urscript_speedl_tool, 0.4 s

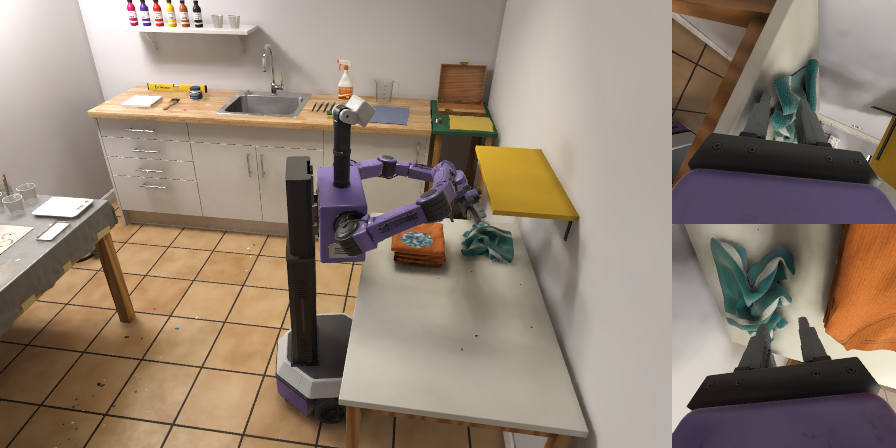R 491 954 1590, 38 92 1, -92 38 -2, 41. L 643 1061 1751, 39 51 -77, 22 -86 -46, 37. Base. Camera 1094, 0 53 85, 100 0 0

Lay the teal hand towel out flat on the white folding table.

speedl(in_tool([0.000, 0.000, 0.000, 0.00, 0.00, 0.00]), a=5) # right
rq_move(145) # right
speedl(in_tool([-0.003, 0.008, 0.020, -0.01, 0.00, -0.01]), a=5) # left
rq_move(154) # left
set_base([0.000, 0.000, 0.000])
